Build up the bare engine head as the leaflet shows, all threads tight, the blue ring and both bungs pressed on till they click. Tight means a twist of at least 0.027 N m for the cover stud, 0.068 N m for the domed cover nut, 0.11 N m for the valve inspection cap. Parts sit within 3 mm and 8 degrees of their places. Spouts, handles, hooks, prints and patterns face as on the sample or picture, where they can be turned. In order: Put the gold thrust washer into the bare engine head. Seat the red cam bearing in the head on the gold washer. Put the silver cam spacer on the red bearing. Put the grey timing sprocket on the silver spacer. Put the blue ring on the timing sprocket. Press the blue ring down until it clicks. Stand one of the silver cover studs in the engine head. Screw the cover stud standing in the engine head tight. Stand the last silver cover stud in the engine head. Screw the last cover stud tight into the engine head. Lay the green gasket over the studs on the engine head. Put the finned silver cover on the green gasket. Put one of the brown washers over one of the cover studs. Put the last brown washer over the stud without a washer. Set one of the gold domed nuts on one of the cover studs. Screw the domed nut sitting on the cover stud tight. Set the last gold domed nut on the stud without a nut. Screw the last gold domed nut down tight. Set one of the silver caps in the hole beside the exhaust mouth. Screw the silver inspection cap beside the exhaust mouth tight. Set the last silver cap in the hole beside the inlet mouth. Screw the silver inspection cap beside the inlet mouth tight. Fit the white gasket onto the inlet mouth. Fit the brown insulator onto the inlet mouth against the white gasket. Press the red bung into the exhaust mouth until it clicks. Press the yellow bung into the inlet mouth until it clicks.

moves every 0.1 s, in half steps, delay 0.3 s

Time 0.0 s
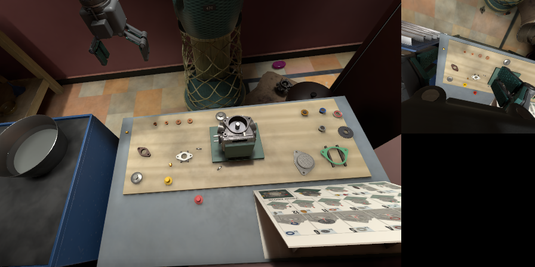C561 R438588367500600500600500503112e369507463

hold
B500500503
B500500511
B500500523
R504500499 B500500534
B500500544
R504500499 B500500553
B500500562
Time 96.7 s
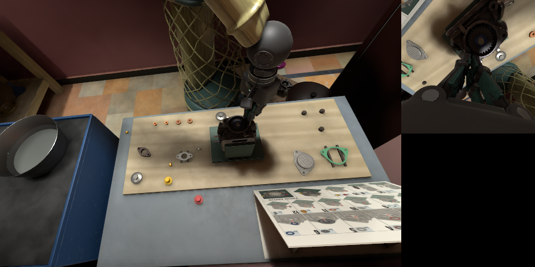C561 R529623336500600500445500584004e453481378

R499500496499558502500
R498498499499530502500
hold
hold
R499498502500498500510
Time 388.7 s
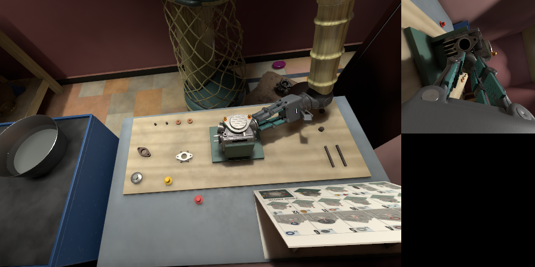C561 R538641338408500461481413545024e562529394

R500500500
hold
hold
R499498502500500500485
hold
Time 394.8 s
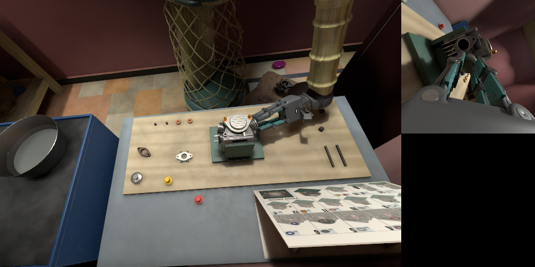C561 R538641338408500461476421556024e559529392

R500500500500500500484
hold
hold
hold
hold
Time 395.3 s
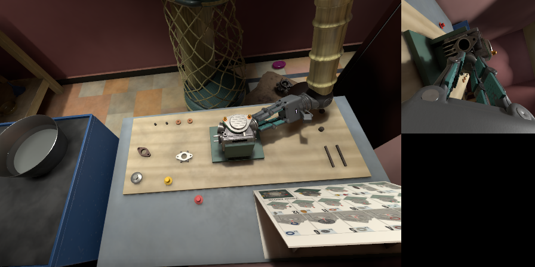C561 R538641338408500461477419555024e559529392

R500498500487500494495
R500498500469500486504
R500498500446500478500e512502510
R500498500424500469500
R500498500413500464500e523500521
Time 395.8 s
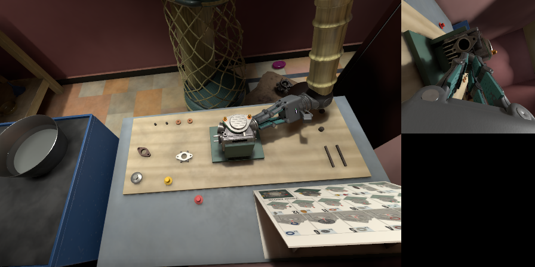C561 R538641338408500461476422558012e560529392

R500498500409500462500
R500498500409500462500e524502524
R500498500406500464500
R500498500406500464500e527510527
R500498500409500462500
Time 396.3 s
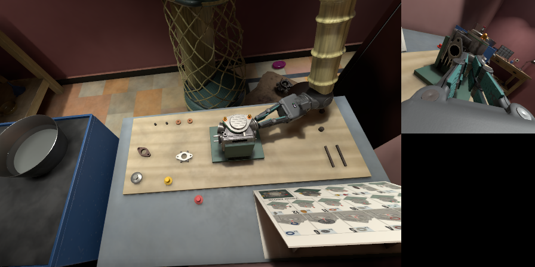C561 R538641338408501461462485591012e565529397

R500498500409500462500e528506531
R500498500407500462500e527510529
R500498500420500468500
R500498500438500475500
R500498500462500487500
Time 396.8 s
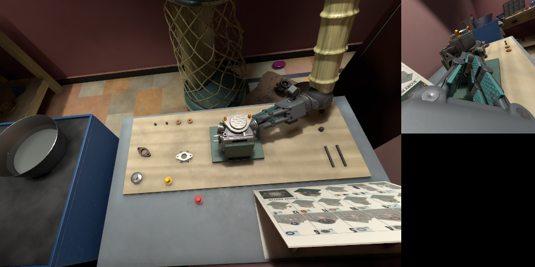C561 R538641338408501462473571565012e572530405

R500498500485500495500
hold
hold
R500498500500498500512
hold
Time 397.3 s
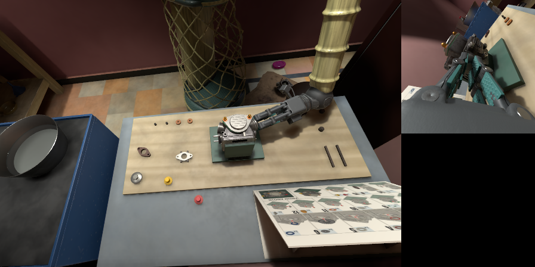C561 R538641338408500462490596524012e576532410

hold
hold
R502500501503500503500
R502500501522500511500e491498489
R499500502544500519500
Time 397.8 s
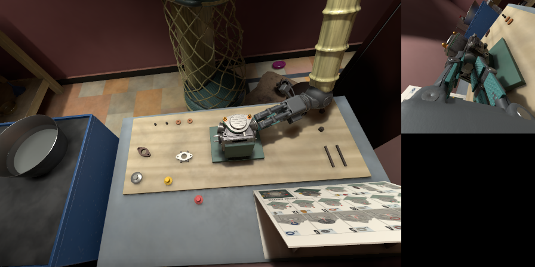C561 R538641338408500461490597524025e576532410

R498500501569500529500e475490472
R498500499587500536500
R500498500594502541500
R500498500594500541500e470496466
R500500500594500541500
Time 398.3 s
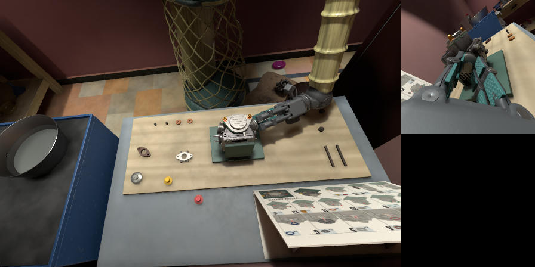C561 R538641338408500461475576559024e573531406

R498500501596500541500e470498468
R499500502596500541500
R500498500597500539500
R500500500597500539500e474498476
R499500502594500541500
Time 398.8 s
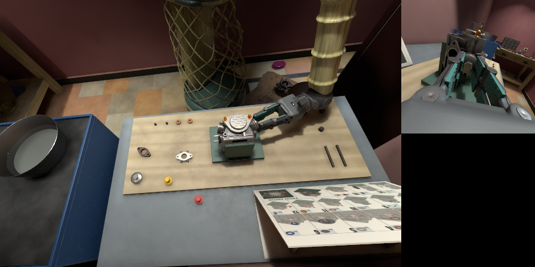C561 R538641338408500461461489591025e565529398

R498500501594500541500e474502476
R500498500596500541500
R500498500596500541500e479502481
R500500500590500539500
R499500502574500531500e508500507
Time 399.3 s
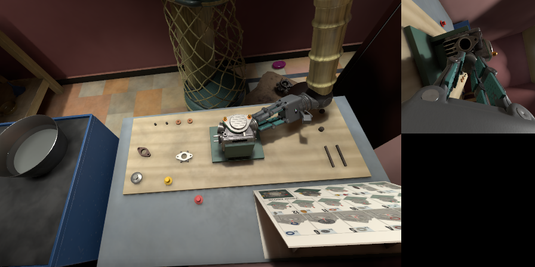C561 R538641338408500461482411543025e559529391

R500500500552500522500
R501498502526500512500
hold
hold
R500500500500500500500
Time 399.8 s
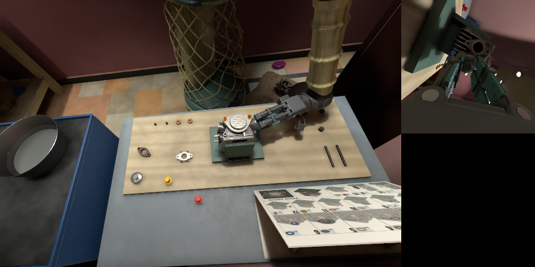C561 R538641338408500461510403477024e557529390

hold
R500498500500500500484
hold
hold
hold
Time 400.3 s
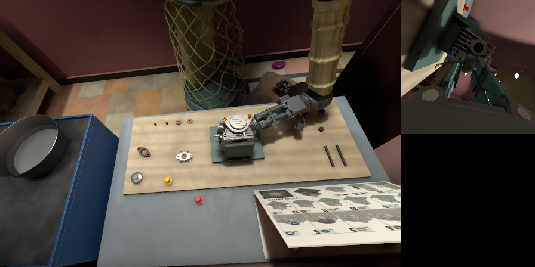C561 R538641338408500461510403476024e557529390

R502498501494500498500
R502498501478500491495
R502498501457500483504
R502498501435500472500
R500498500417500465500
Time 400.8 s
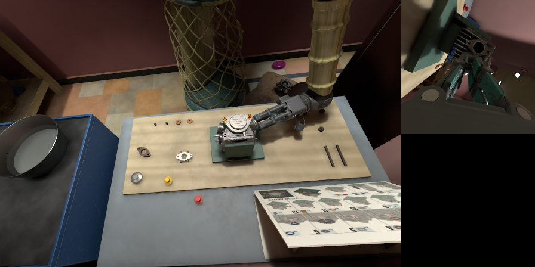C561 R538641338408500461509402479012e557529390

R500498500409500462500e523500521
R502498501407500462500
R502498501407500462500e526504524
R502498501408500464500
R502498501408500464500e527508527
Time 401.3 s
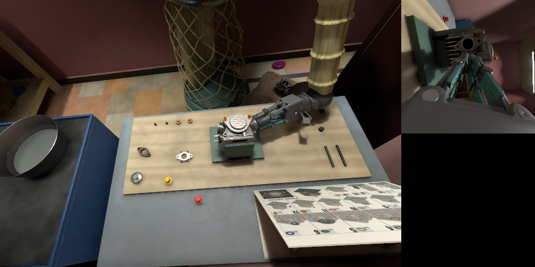C561 R538641338408501461480414546012e562529395

R502498501407500462500
R500498500407500462500e527506529
R500498500409500462500
R502498501409500462500e527510529
R502498501412500465500
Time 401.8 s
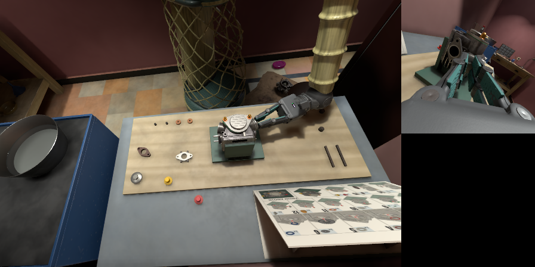C561 R538641338408500461462490592012e569530402

R502498501428500470500
R502498501449500481500
R502498501474500490500
hold
hold
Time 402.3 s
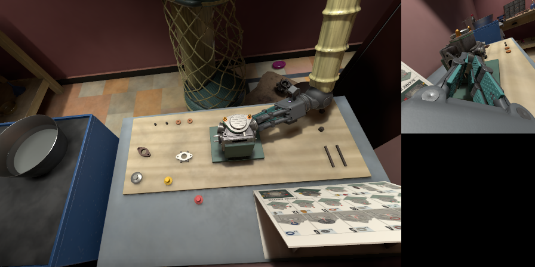C561 R538641338408500461471565570012e576532410

R500498500500500500512
hold
hold
hold
R499500502505500504500e497498497
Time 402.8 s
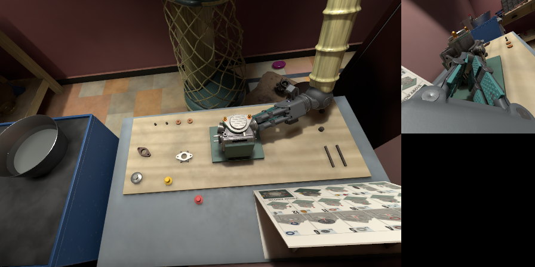C561 R538641338408500462473571565019e577532411

R499500502524500511500e489498486
R500500500546500520500
R500500500572500530500
R500498500589500537500e470488466
R500498500595500539500
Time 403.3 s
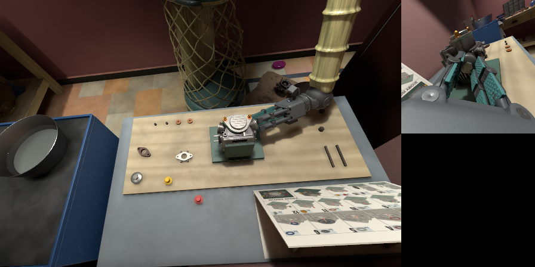C561 R538641338408500462469561573025e577532410

R500500500596500541500
R499500502598500542500e470494468
R499500502598500542500
R498498499596500541500e469494470
R498500499597500539500
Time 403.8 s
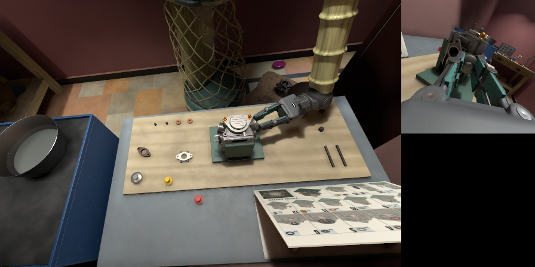C561 R538641338408500461463474589025e570530402

R500500500585500536500
R500500500565500528500
R500500500539500516500e487500488
R499498502515500506500
hold
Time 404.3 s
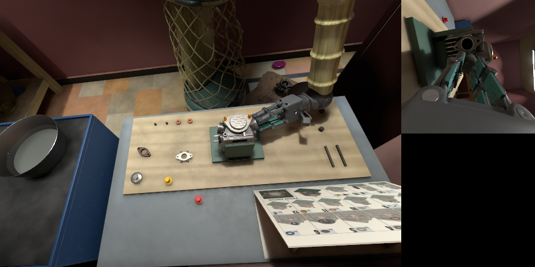C561 R538641338408500461485407535025e562529395

hold
hold
hold
R500500500
R500502500
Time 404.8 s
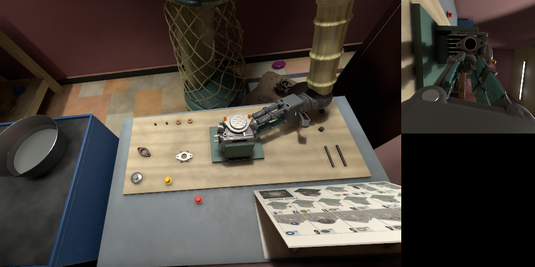C561 R538641338408500461490403524025e561529394

hold
hold
R500498500500500500484
hold
hold
hold
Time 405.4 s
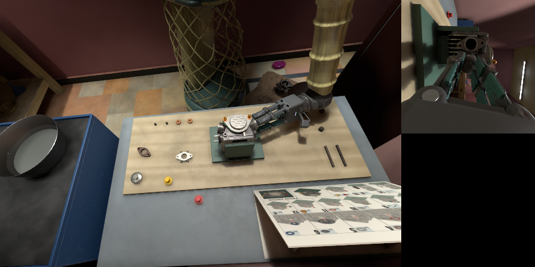C561 R538641338408500461490403524025e561529394

hold
R502500501485500494495
R502500501465500485504
R501500502441500474500e513500512
R499500502419500465500
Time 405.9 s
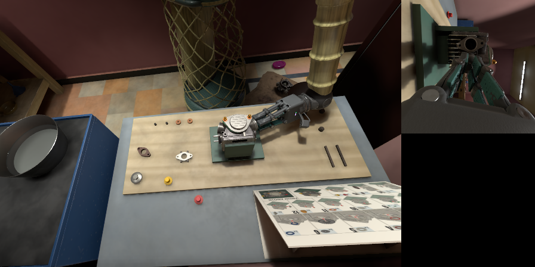C561 R538641338408500461490404525013e561529394

R500500500405500461500e524502524
R502500501403500461500
R502500501403500461500
R502500501404500459500e527504529
R502500501419498465500
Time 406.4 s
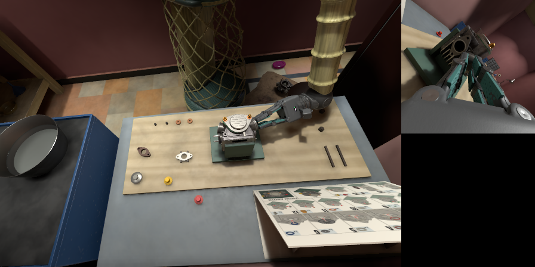C561 R537641338408500461467447578012e565529398

R500500500438500475500
R502500501463500485500
hold
hold
R500500500500500500512
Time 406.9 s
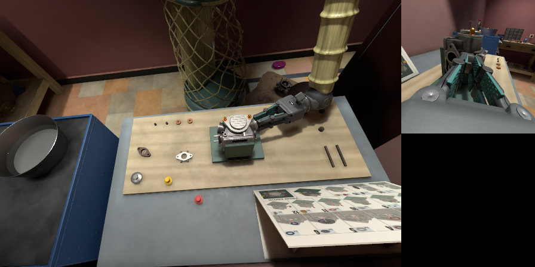C561 R537641338408500462463523590012e572531405

hold
hold
hold
hold
R501498502517500507500
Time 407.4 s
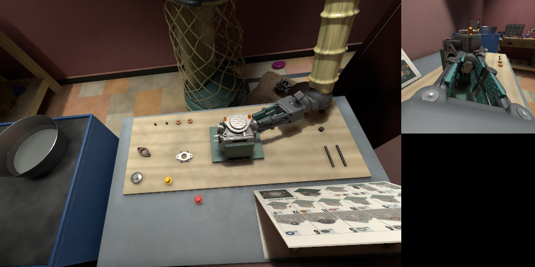C561 R538641338408500461463526589025e573531406

R502498501537500515500e484494483
R500500500561500527500
R498500499583500535500
R499500502595500539500e470494468
R500500500599500540500
R498500499598500542500
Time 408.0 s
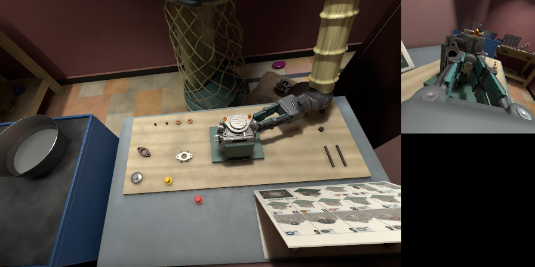C561 R538641338408500461461498592025e570530403

R500500500596500541500e476500476
R499500502598500542500
R499500502598500542500e472498475
R499498502591500538500
R500498500571500529500
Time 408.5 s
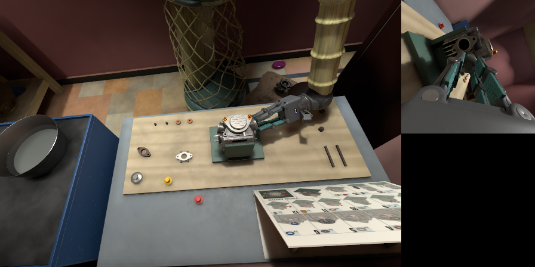C561 R538641338408500461479415549025e563529395

R500500500548500521500e487502488
R500500500524500511500
hold
hold
hold
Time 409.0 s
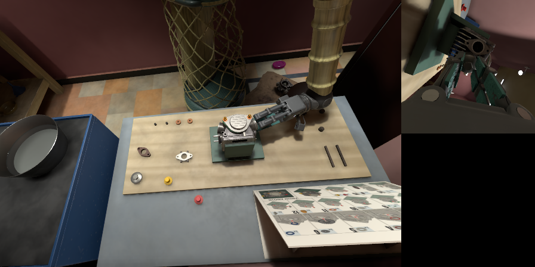C561 R538641338408500461509403479025e558529390

R501500502500500500484
hold
hold
R500500500
R500500500493500496500
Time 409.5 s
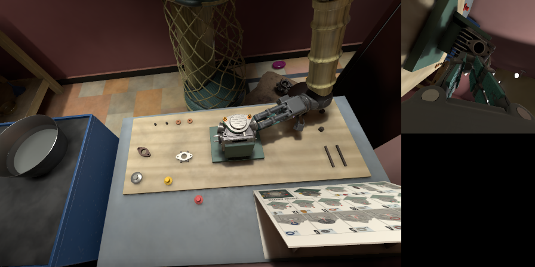C561 R538641338408500461510403476013e557530390

R500500500474500488496
R500500500450500479500
R500500500426500469500e514498515
R500500500411500463500
R500500500406500459500e523498521
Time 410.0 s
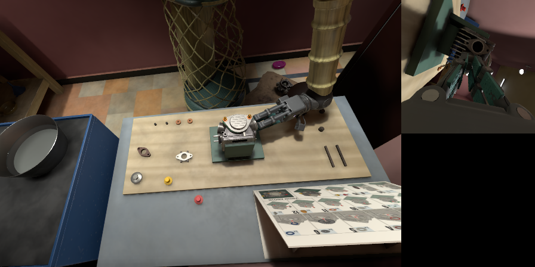C561 R538641338408500461505401489012e558529391

R500500500404498459500
R500500500403500461500e524502524
R500500500411500463504
R500500500429500471500
R500500500451500481500
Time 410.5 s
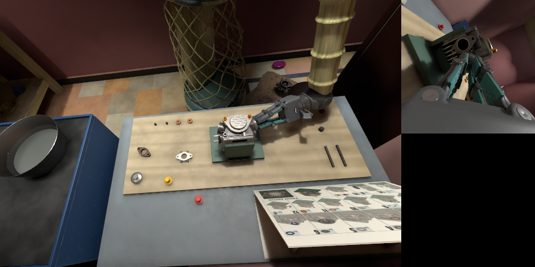C561 R538641338408500461472431566012e564529396

R500500500478500491500e503502503
hold
hold
hold
hold
